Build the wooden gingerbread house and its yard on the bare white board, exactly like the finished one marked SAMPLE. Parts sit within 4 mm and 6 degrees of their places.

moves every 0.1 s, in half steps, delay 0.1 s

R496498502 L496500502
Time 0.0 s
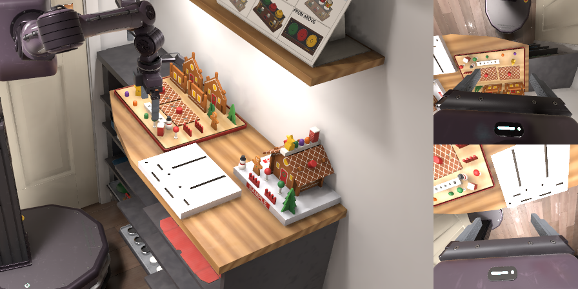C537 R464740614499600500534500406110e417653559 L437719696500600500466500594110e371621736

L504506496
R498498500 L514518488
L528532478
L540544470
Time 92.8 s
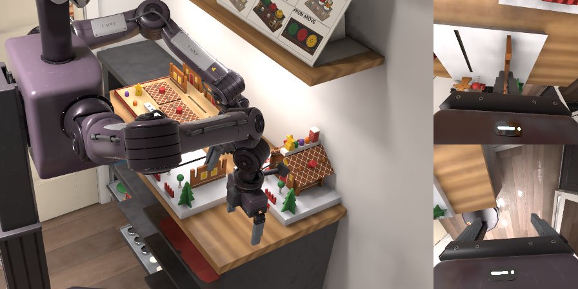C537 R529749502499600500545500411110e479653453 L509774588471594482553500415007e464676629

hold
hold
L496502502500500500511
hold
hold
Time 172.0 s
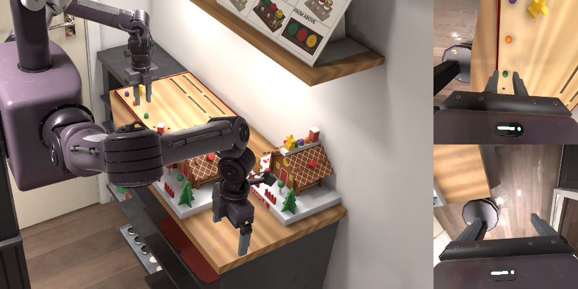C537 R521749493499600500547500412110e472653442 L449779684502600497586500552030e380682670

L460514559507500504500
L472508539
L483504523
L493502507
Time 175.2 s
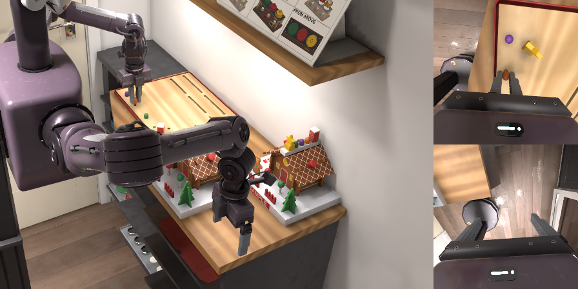C537 R521749493499600500547500412110e472653442 L444785692501600501586499551015e379686670

L541468439500528500500
L544468434500534500500
L543468432499536501500e540480497
L541470434499536501500e544478496
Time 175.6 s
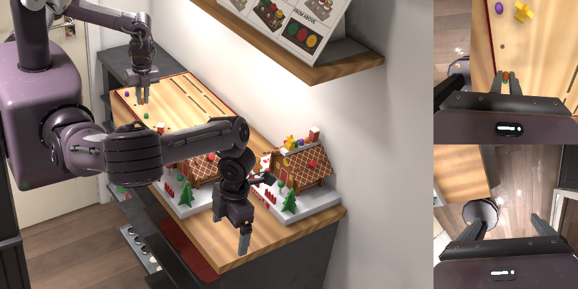C537 R521749493499600500547500412110e472653442 L454778679501600500595499532015e385683670

L541470437500536500500e542480495
L543470435500536500500
L543472435500536500500
L543470435499536499500
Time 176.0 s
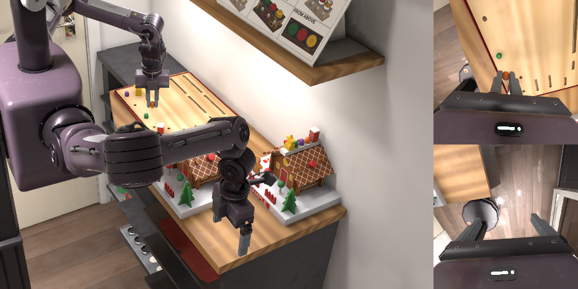C537 R521749493499600500547500412110e472653442 L463772665500600500600500505015e394679669

L543470435499536499500e554472483
L543470435500536500500e557460478
L541472437500536500500e561466473
L541472437500536500500
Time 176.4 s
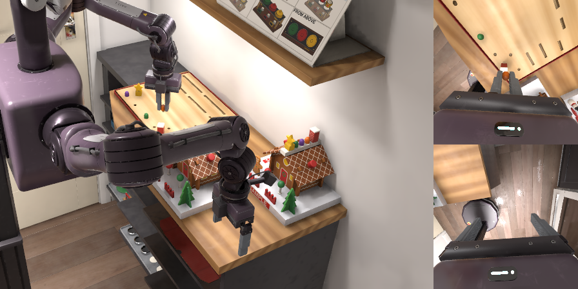C537 R521749493499600500547500412110e472653442 L473765651500600500597500477015e406672664

L543470435500536500500
L541472437500536500500
L541472437499536499500e554470461
L543470438499536499500e554460452
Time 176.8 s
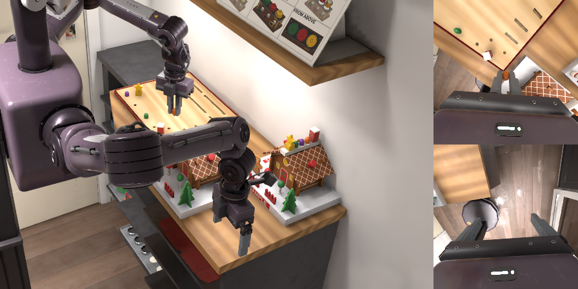C537 R521749493499600500547500412110e472653442 L483759636500600500587500451015e417667658

L543470438500536500500e554470452
L541470437500536500500e553480454
L541470437500536500500e550482451
L541470437499534499500e548484447
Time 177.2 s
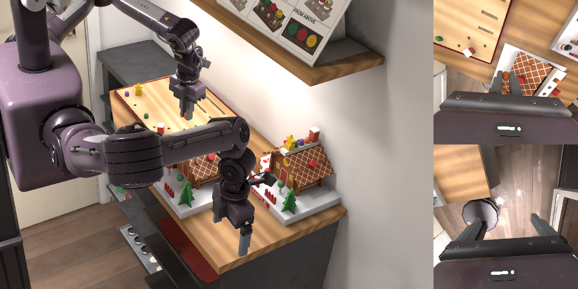C537 R521749492499600500547500412110e472653442 L493753622500600500570500429015e428661647

L543472435499532499500
L540480438500522500500
L537490444500510500500
L530498456
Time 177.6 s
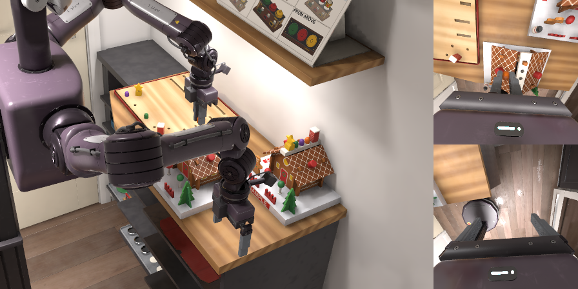C537 R521749492499600500547500412110e472653442 L503748608499600500554500416015e437659635

L519504470
L506504486
hold
hold
